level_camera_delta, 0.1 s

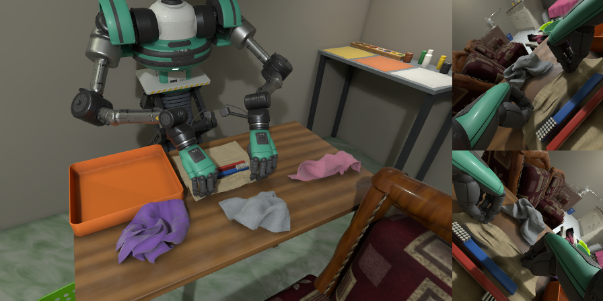R -47 527 576, 6 100 1, 62 -3 -78, 0, tips 14 46 124, 22 51 126, 4 48 124, -12 47 122, -27 49 110. L 86 527 641, -7 100 -4, -18 3 98, 0, tips 15 -49 121, 21 -55 125, 4 -52 124, -12 -51 121, -28 -53 109. Base. Camera 541, 0 56 83, 100 -1 0

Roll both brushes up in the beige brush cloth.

R500501500500500500500t504527487i497482491m501494497r500501500l500501500 L500500500500500500500t504483492i499514494m500505498r500501500l500501500 B500500500
